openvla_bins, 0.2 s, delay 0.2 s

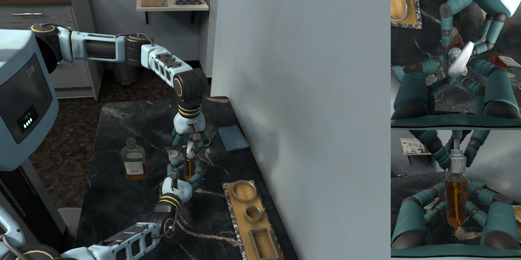R -19 112 811, 33 -58 74, 94 22 -24, 29, tips 19 -22 130, 19 24 131, -19 23 131, -19 -22 130. L -20 50 788, -3 74 68, -97 14 -20, 17, tips 18 16 129, 19 -17 130, -19 -5 126, -19 5 126. Base. Camera 717, 3 -76 -65

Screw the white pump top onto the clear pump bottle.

128 128 128 128 120 119 33 128 128 128 128 128 128 128 128 128 128 128 128 133 130 126 125 193 187 4 128 128 128 128 128 128 128 128 128 128 128 128 128 128 128
